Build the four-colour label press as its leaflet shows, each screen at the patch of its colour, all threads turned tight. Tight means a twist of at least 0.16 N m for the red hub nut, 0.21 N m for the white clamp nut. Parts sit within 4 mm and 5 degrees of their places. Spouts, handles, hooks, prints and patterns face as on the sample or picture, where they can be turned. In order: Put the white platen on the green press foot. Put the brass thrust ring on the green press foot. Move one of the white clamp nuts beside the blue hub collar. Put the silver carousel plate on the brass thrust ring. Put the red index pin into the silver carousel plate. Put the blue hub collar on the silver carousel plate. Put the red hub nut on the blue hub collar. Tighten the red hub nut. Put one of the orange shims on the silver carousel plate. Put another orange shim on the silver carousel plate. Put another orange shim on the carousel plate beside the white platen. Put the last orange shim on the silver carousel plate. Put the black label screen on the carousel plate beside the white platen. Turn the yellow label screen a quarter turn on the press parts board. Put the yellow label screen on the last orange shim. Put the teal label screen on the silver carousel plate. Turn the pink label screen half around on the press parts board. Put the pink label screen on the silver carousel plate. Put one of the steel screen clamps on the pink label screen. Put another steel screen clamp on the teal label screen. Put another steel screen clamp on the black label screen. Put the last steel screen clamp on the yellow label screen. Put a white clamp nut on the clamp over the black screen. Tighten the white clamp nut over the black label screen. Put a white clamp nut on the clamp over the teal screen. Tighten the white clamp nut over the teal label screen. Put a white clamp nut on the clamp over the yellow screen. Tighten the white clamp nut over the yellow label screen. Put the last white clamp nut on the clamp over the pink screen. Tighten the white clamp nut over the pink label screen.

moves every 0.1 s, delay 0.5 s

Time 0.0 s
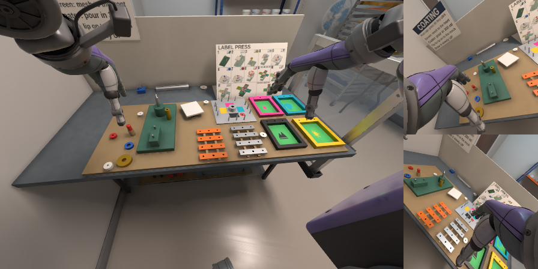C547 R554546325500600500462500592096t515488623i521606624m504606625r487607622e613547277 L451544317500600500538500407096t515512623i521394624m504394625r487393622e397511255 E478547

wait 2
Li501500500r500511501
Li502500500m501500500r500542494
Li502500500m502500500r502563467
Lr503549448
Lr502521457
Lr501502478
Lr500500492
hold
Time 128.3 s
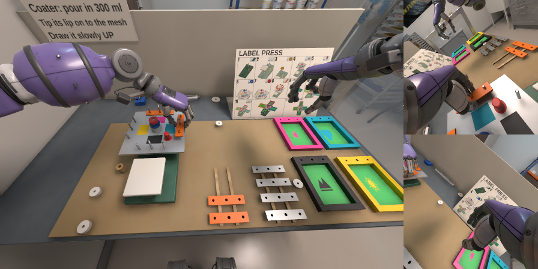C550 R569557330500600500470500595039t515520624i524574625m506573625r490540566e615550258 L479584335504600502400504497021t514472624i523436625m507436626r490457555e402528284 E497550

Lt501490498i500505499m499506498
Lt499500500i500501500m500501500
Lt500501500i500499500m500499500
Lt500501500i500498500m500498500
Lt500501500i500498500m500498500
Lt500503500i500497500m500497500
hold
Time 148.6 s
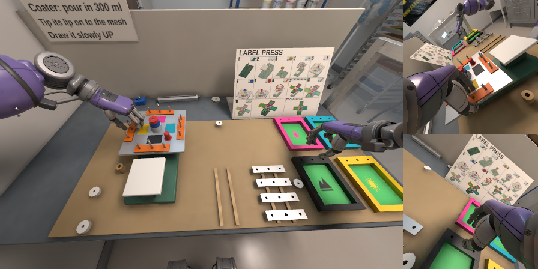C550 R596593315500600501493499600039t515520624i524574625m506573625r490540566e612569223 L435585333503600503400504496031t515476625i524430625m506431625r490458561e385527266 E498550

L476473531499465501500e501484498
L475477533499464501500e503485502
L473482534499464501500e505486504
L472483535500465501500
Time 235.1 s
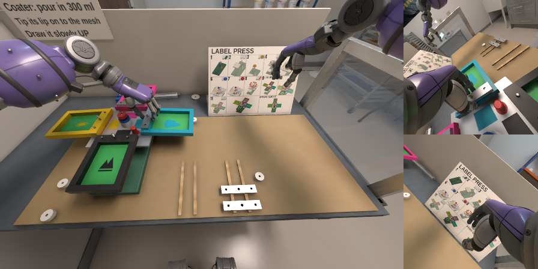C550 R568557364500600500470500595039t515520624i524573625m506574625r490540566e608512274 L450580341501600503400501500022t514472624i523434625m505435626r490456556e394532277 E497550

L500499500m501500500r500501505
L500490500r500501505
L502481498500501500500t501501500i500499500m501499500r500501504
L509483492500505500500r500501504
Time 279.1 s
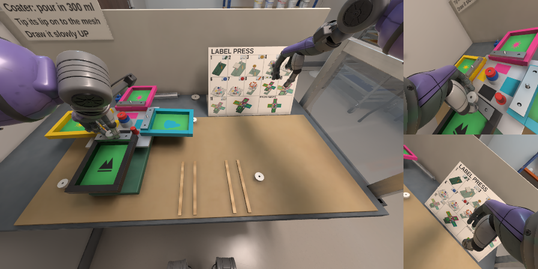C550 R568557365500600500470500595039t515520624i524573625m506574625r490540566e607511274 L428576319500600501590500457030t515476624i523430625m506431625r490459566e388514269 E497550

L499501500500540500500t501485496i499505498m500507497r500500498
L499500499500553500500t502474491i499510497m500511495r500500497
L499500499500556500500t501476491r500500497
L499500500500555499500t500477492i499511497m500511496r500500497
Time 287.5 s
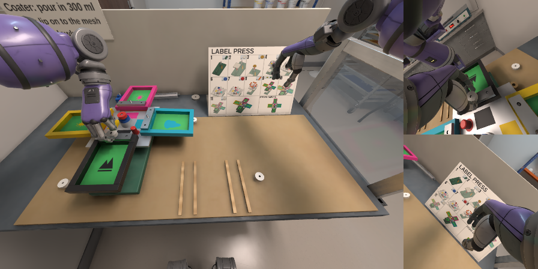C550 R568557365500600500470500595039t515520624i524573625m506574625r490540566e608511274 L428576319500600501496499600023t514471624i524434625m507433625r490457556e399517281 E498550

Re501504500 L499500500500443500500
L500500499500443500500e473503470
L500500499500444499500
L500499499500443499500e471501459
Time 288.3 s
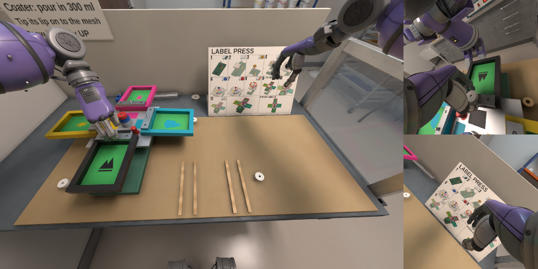C550 R568557364500600500470500595039t515520624i524573625m506574625r490540566e608511274 L428576319499600500433499574029t515474624i524431625m507429626r490457556e391517273 E498550

L500500499501451499500
L501500499501453499500r500500501
L501500500500455500500
L501500500500455500500
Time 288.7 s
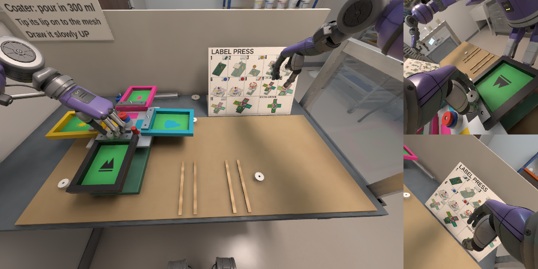C550 R568558365500600500470500595039t515520624i524573625m506574625r490540566e608512274 L428576319499600499400499501030t514475624i524431625m507430626r490458559e379519255 E497550

L501500500500456500500
L500500500500456500500r500501502
L500500501500455500500m500501500r500501503
L500499501501451500500
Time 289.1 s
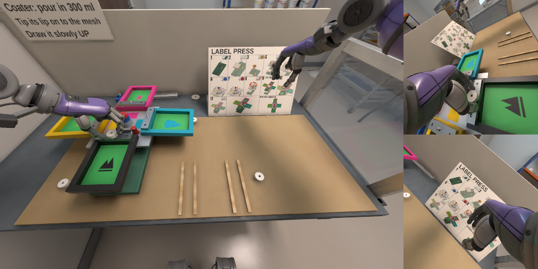C550 R568557365500600500470500595039t515520624i524573625m506574625r490540566e608511274 L428576319500600500424500435031t514476624i524431625m507429625r490459561e374521240 E497550

L500499502501448500500
L500500501500445500500r500500501
L501500501500443500500i499500500r500500501e528483556
L501500501500443501500r500500501
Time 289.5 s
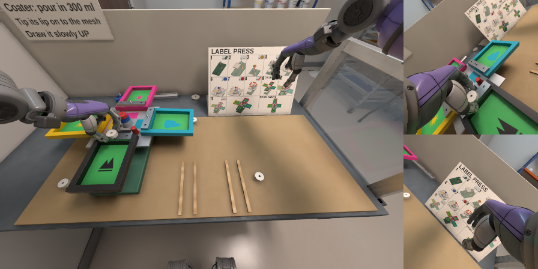C550 R568557365500600500470500595039t515520624i524573625m506574625r490540566e608511274 L428576318500600499478499402031t514476624i524431625m507429625r490459562e374522238 E497550

L500500501500455501500e527489540
L500500500499477501500r500500501
hold
hold
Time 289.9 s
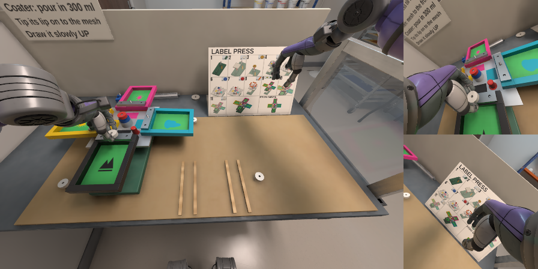C550 R568557365500600500470500595039t515520624i524573625m506574625r490540566e608511274 L428576319501600500549500413030t514476624i524431625m507430625r490460565e379517253 E497550

hold
Lt501495500i500503500m500505500
L500500500500504500500
L500501500500523500500i500503500
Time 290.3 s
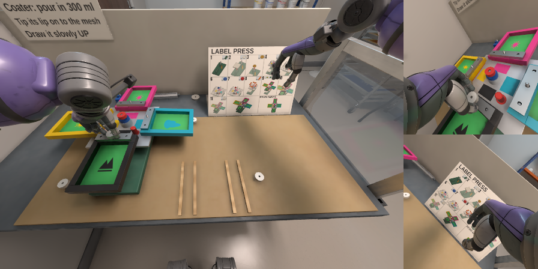C550 R568557365500600500470500595039t515520624i524573625m506574625r490540566e607511274 L428576319500600501590500457030t514476624i523431625m507430625r490460566e388513269 E497550

L499501500500543500500t501494499i500501500
L499501499500554499500t501483495i499506498m499507497r500500497e470513449
L499501499500557500500t501473491i499511497m499512495
L499500500500556500500r500500497
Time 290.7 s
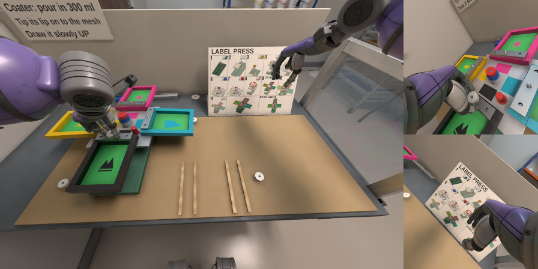C550 R568557365500600500470500595039t515520624i524573625m506574625r490540566e608511274 L428576319500600500590500457028t515475624i523431625m507432625r490460566e389513269 E497550

L499500500500555500500t499476491i499511497m500512495r500500497
L499500500500550499500t499478492m500512496
L499500500500546499500t499480493i498509497m500511496r500500497
L499500501500544499500t499482494m500510496r500499497
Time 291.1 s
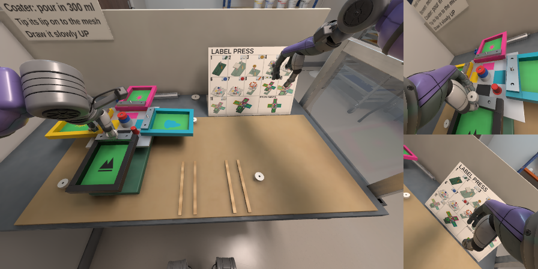C550 R568557365500600500470500595039t515520624i524573625m506574625r490540566e608511274 L428576319500600500558500418023t517472624i523434625m506434625r490460565e380516257 E497550

L499500501500544499500t498483495i499508498e501497502
L499500501500543499500t498484495r500499497
L499500501500545499500i499507498m500509497
L500500501500549499500r500499498
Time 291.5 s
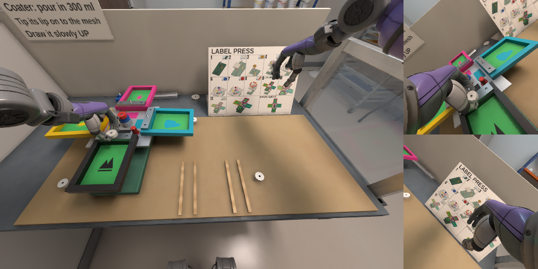C550 R568557364500600500470500595039t515520624i524573625m506574625r490540566e608511274 L428576318499600499484499401021t516470624i524434625m506434625r490460561e374522239 E498550

L500500501500551499500t499485495
L500500501499555500500r500498499
L501499501499557500500t499484495e522496550
L501499501499558500500t499482494i499508498m500510496
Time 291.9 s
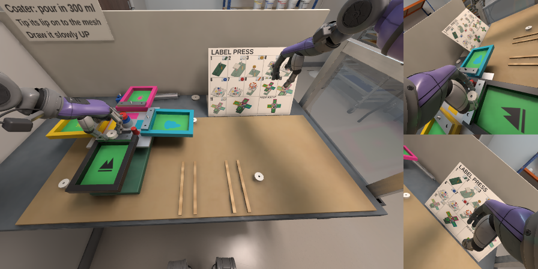C550 R568558365500600500470500595039t515520624i524573625m506574625r490540566e607512274 L428577319499600500429499429022t516471624i524434625m506434625r490459558e374523239 E497550

L501499501499556500500t499480494m500511496e529494547
L502499501499557500500i499509498
L502499501500556501500e530492536
L502499501500557501500
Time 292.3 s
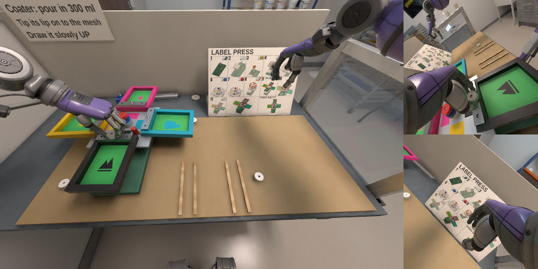C550 R568558365500600500470500595039t515520624i524573625m506574625r490540566e608512274 L428577319500600501400500495022t515471624i524434625m506434625r490457556e378522253 E497550

L501499501500557501500t499482494i499507498m499510496e525493524
L502499501499557501500t499484495m499510496e521491519
L502499500499545501500t499492498i499504499m500505498
L501499500499524501500t501500500i500501500m501500500
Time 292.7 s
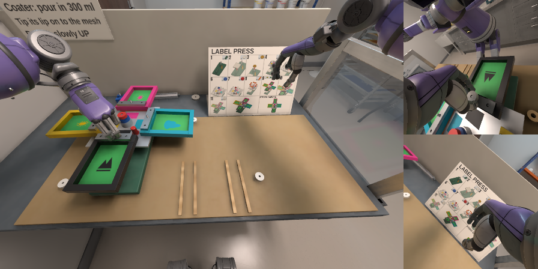C550 R568557364500600500470500595039t515520624i524573625m506574625r490540566e608511274 L428576319500600501429500570022t515471624i524435625m507434625r490456555e389520271 E498550

L500499500500495501500t500501500i500499500m501499500e500498501
L500499500500467500500t499501500i500498500m500499500
L500500500500450500500t499501500i500498500m500498500e485503488
L499501500500445500500t500502500i500498500m500498500
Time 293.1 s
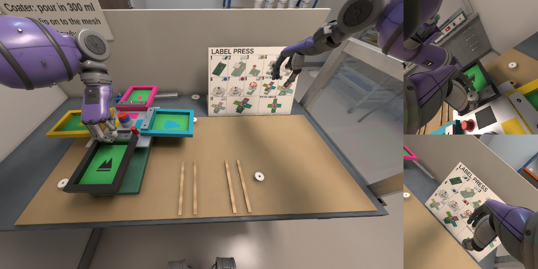C550 R568557365500600500470500595039t515520624i524573625m506574625r490540566e608511274 L428577319501600501502499600022t515471624i524434625m506434625r490456555e399517281 E497550

L499499500500443500500e475502475
L499499499500443500500t500502500r500501502
L500500499500444500500r500502504
Re500502500 L500501499500443499500r500503506e470503457
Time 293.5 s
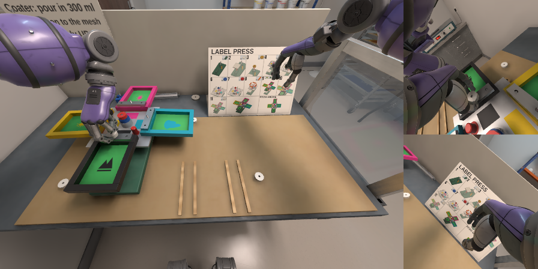C550 R568557365500600500470500595039t515520624i524573625m506574625r490540566e607512274 L428576319500600500501500600026t515473624i524432625m507432625r490456555e399517282 E497550

L500499499500443499500r500502507
L500499499500444499500
L500499499501445500500r500500504
L500500499501448500500i499500500e486504458
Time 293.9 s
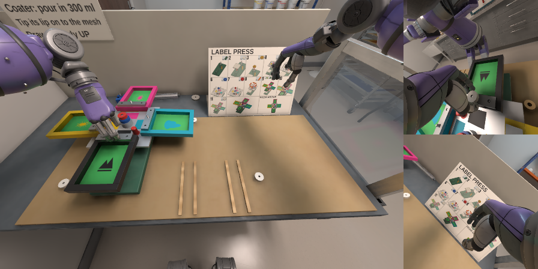C550 R568558365500600500470500595039t515520624i524573625m506574625r490540566e608512274 L428577319499600500429499570030t515475624i524431625m507430625r490457556e390518272 E498550

L501500499501450499500
L501500499501454499500
L501500499500455500500
L501500500500456500500
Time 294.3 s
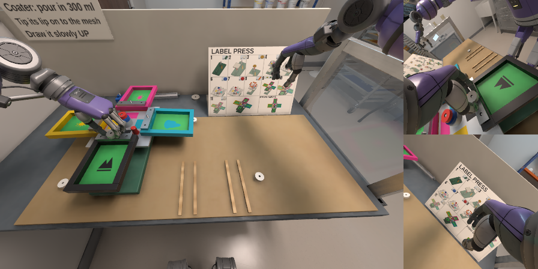C550 R568557365500600500470500595039t515520624i524573625m506574625r490540566e608511274 L428576319499600499400499494030t515476624i524431625m507430626r490460564e379519253 E497550

L501500501500456500500
L501500501500453500500
L501499501501451500500
L500499501501449500500e511483534
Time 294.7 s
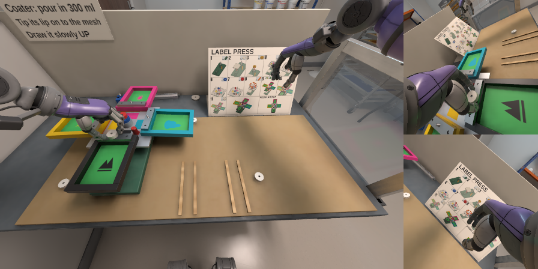C550 R568558365500600500470500595039t515520624i524573625m506574625r490540566e608512274 L428577319500600500429500429031t515476624i523430625m507430626r490460566e374522239 E497550

L500499501500446500500
L499499501500444500500
L500500501500444501500
L500501501499447501500e531488549
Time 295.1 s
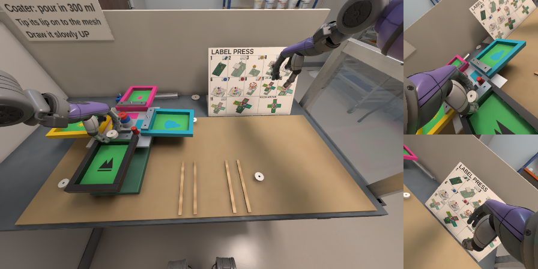C550 R568558365500600500470500595039t515520624i524573625m506574625r490540566e608512274 L428577318500600499486499401031t515476624i523430625m507430626r490460566e374522239 E497550

L501500500499466501500
L501500500500486501500
hold
hold
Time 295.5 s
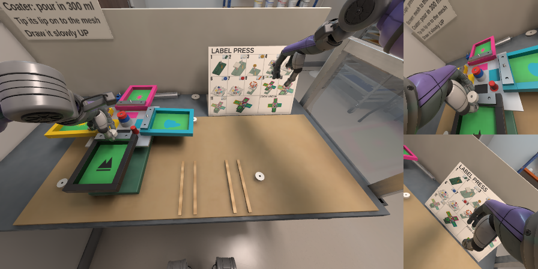C550 R568556364500600500470500595039t515520624i524573625m506574625r490540566e607511274 L428576318501600500558500419031t515476624i523430625m507430626r490460566e380514256 E497550

Lt500497500i500502500m500503500
L500500500499505500500t500495500i500504500m500506500
L499500500499524500500t500495500i500504500
L499500499500545499500t500501500i500505500m500500499
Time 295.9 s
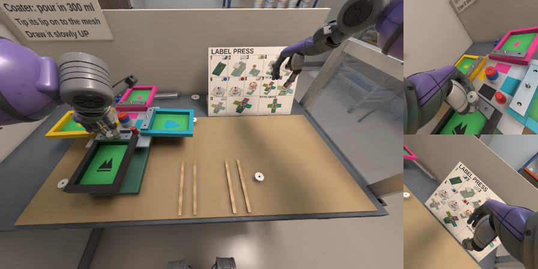C550 R568558365500600500470500595039t515520624i524573625m506574625r490540566e607511274 L428576319500600501591500458031t515476624i523430625m507430626r490460566e389512269 E497550

L499500499500556499500t500493498i500502499m500504498e469512447
L500500499500559500500t501480494i499507498m499510496r500500498
L501500500500557500500t503468488i498514495m499515494r500500497
L500499500501554499500t503468487i498516495m499515494r500500497
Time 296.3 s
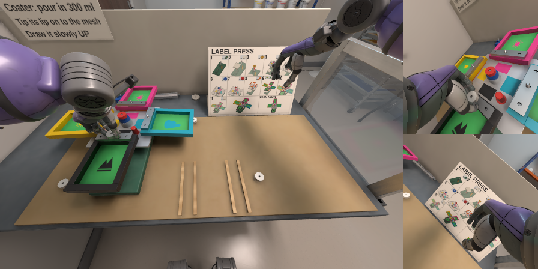C550 R568557365500600500470500595039t515520624i524573625m506574625r490540566e607511274 L428576319500600500590500456026t515474624i523432625m507433626r490460566e389512269 E497550

L499499501501550499500t501473490i498514496m500513495r500500497
L499500501501546500500t499478492i498512496m500511496r500500497e497505483
L500500501501544500500m500510496
L500500501500543500500t498475491i499514496m500511496r500499497
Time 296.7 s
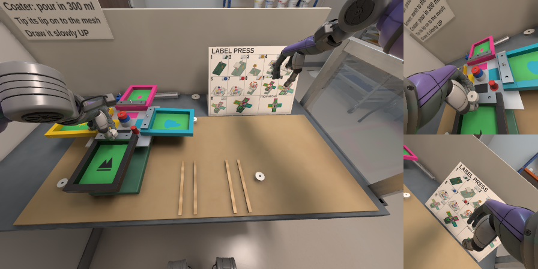C550 R568557364500600500470500595039t515520624i524573625m506574625r490540566e608511274 L428576318500600499538499408023t516472624i524433625m506435625r490460565e378516250 E498550

L499499501500544500500t497476491i499513496m500510496
L500499501500546500500t497473490i499515496m500511496r500499497
L500500500500550500500t497471488i498516495m500513495
L501499500500554500500t497469487r500499498
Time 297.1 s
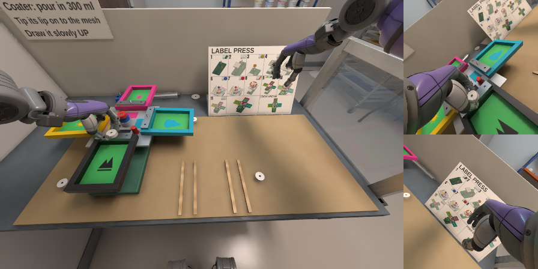C550 R568557364500600500470500595039t515520624i524573625m506574625r490540566e608511274 L428576319500600500466500406021t518471624i523434625m506436625r490459561e373522237 E498550

L502499501500558500500t495470488
L503499501500553499500t494471488m501512495r500499499e520496545
L502499500500533500500t492472489m501510496
L502499499500514500500t489473489i498515495m501508496
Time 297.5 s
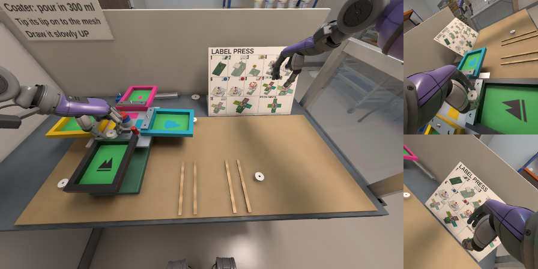C550 R568557365500600500470500595039t515520624i524573625m506574625r490540566e608511274 L428577319499600500418499443020t519471624i524434625m505437625r490458558e374522242 E497550

Lt487474489
Lt487474490i498514496m501507497
Lt491482494i499510497m501505498
Lt497495499i500503499m500502499
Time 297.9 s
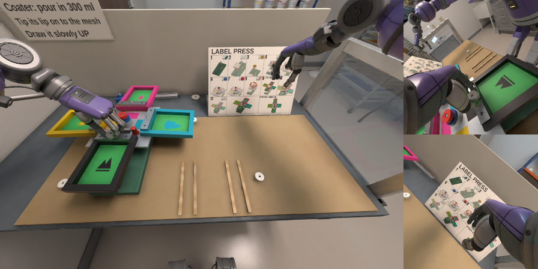C550 R568557365500600500470500595039t515520624i524573625m506574625r490540566e608511274 L428577319500600500401500516019t522471624i524434625m505438625r490457556e381521258 E497550

Lt500501500i500499500m500499500
Lt500501500i500499500
L500500499500496501500t499501500i500498500m500498500
L499500499500478501500t499501500i500497500m500497500
L499500500500460500500t499502500i500497500m500496500
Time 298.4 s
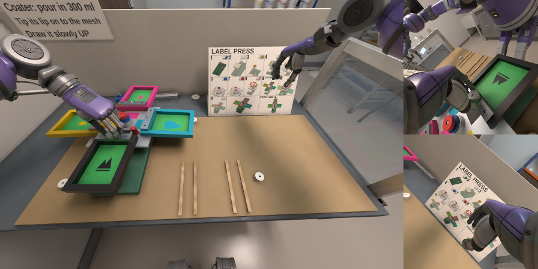C550 R568557365500600500470500595039t515520624i524573625m506574625r490540566e608511274 L428577320501600500404501527020t523471624i523434625m505438625r490457556e382520261 E498550

Re500501500 L499500499500451500500t499502499i500499500e483502460
L500500499500454500500t492496500i500504500m501503500r500503510
L501499500500471499500i500505500
Li500505500m501504500
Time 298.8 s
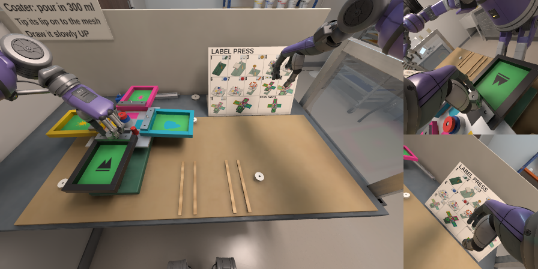C550 R568557365500600500470500595039t515520624i524573625m506574625r490540566e608511274 L428576319500600500403500525025t524474625i523432625m505437625r490457556e382520261 E497550

Lt497501500i500505500m500499500
L500500500501504500500t498491498i500503499m500504499
L500501500500516500500t500477493i499508497m500510496r500499498
L500501501500529500500t502467488i498512495m499514494r500500497
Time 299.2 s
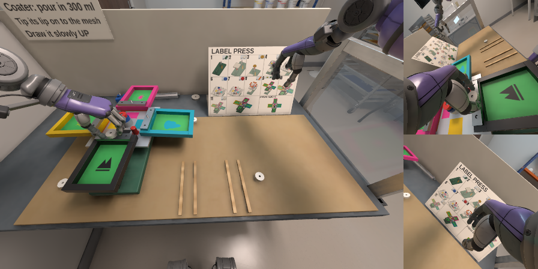C550 R568557364500600500470500595039t515520624i524573625m506574625r490540566e608511274 L428576319499600500406499465028t521475624i523431625m505434625r490458558e376521247 E498550

L500500501500535500500t500474491i498511496m499511495r500500497e511496528
L501500500500537500500t499472490i498513496m500512495r500500497
L501500500500537500500t498470489i498516495m500512495r500500497
L501500499499534500500t497468487i498518494m500513494e514496529
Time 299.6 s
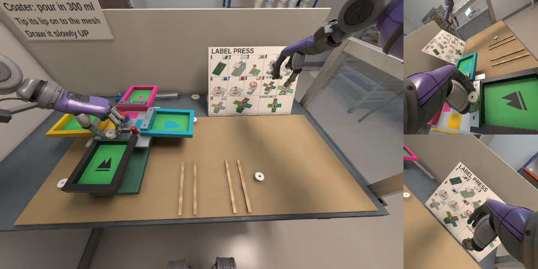C550 R568557364500600500470500595039t515520624i524573625m506574625r490540566e608511274 L428576319500600500409500458025t517475625i524436626m506436625r490460566e375521245 E497550

L500500498499520500500t494468487r500499497
L500499498t491469487i499519494m501510495
L500499498500502501500t488470488r500499497
Lt487471488m501509495r500499498
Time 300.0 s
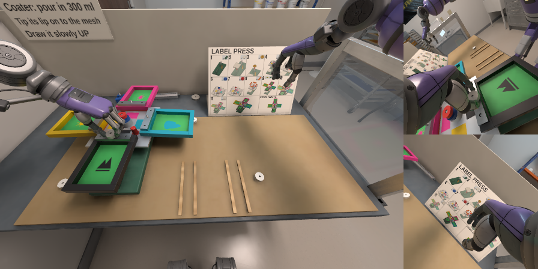C550 R568557364500600500470500595039t515520624i524573625m506574625r490540566e608511274 L428576319500600501400500501020t521472624i523434625m505438625r490460562e379521255 E498550

Lt486472489i498518494m501508496
Lt490480493i499512496m501506497
Lt497494499i500504499m500502499
Lt500501500i500499500m500499500r500501501
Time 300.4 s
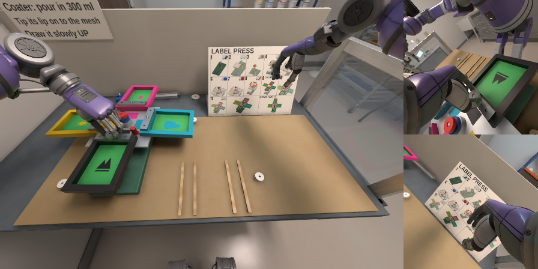C550 R568557364500600500470500595039t515520624i524573625m506574625r490540566e607511274 L428576320501600500405501532018t526470624i523433625m505441624r490459558e383520262 E497550

Lt500501500i500499500m500498500
L500500498500496500500t499501500i500498500m500497500
L499500498500476500500t499502500i500498500m500497500
L499500498500456501500t497504500i500496500m500493500r500500502
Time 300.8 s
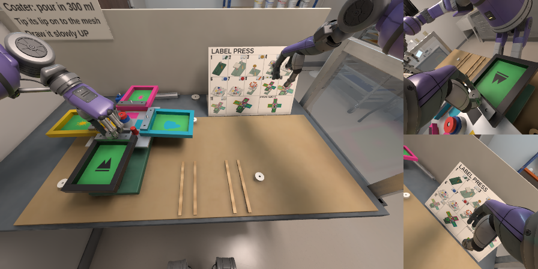C550 R568557364500600500470500595039t515520624i524573625m506574625r490540566e608511274 L428576320500600501405500532019t526471624i524433625m505441624r490458556e383520263 E497550

L499500498500447500500t493503500i500499500m501493501r500501505e481503456
L500500499500450499500t489496500i500504500m502502501r500501508
L501499501500469499500i500505500m501503501
Lt496495500i500505500m501505500
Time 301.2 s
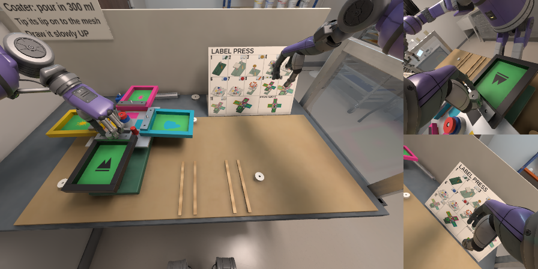C550 R568557364500600500470500595039t515520624i524573625m506574625r490540566e607511274 L428576320500600500404500527024t526474624i524431625m505438624r490459557e383520262 E498550

L500500501t499500500i500505500m500500499
L500500500501504500500t499491498i499503499m500504498
L500500500501516500500t500478493i499508497m499510496r500500498
L500500501500529500500t502467487i498513495m499515494r500500497
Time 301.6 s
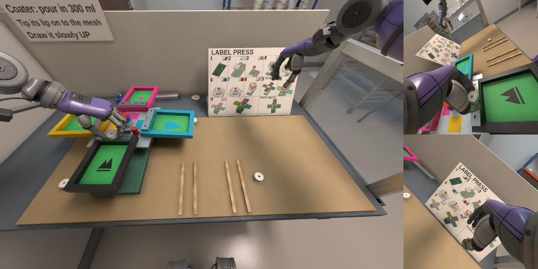C550 R568558365500600500470500595039t515520624i524573625m506574625r490540566e608512274 L428577319500600500408500460027t517475625i524432626m506434626r490460564e376522247 E497550

Re500500499 L500500501500535500500t502466486i498516494m499516493e511495529
L501500501500537500500t500467486i498517494r500500497
L501499500500537500500t498467487m500513494r500500497
L501499500499534500500t495469487
